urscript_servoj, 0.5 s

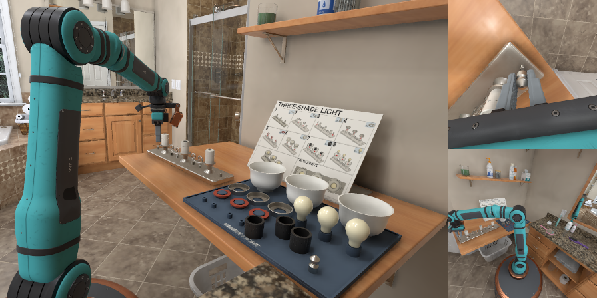R joints -65 6 102 0 71 70, 334 588 871, 0 0 -100, 8 100 0, 17. Base. Camera 299 -630 1156, 26 93 -26, 96 -26 5
servoj([-1.1356, 0.1101, 1.7801, -0.0002, 1.2467, 1.2162])
rq_move(215)
set_base([0.000, 0.000, 0.0000])

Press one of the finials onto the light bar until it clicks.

servoj([-1.1358, 0.1173, 1.8063, -0.0003, 1.2134, 1.2165])
rq_move(255)
